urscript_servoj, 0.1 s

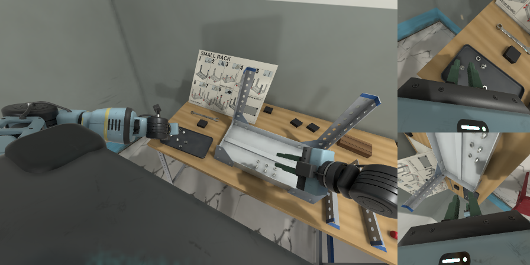R joints 88 52 -86 123 57 -39 -37, 465 -78 170, 42 64 -64, -72 -20 -67, 22. L joints 69 66 -80 118 22 -75 -84, 481 385 57, 57 32 -76, 50 -86 2, 20. Torso joints 477. Base. Head 28 49. Camera 133 37 575, 58 31 -75, 47 -88 0
servoj([1.5401, 0.8990, -1.5052, 2.1496, 0.9930, -0.6887, -0.6489]) # right
rq_move(205) # right
servoj([1.2059, 1.1461, -1.3956, 2.0652, 0.3921, -1.3120, -1.4679]) # left
rq_move(208) # left
set_torso([0.477])
set_base([0.000, 0.000, 0.0000])
set_head([0.4939, 0.8503])

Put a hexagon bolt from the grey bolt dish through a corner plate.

servoj([1.4738, 0.8366, -1.4809, 2.1023, 0.9248, -0.6209, -0.5403]) # right
servoj([1.2071, 1.1441, -1.3951, 2.0647, 0.3935, -1.3169, -1.4677]) # left
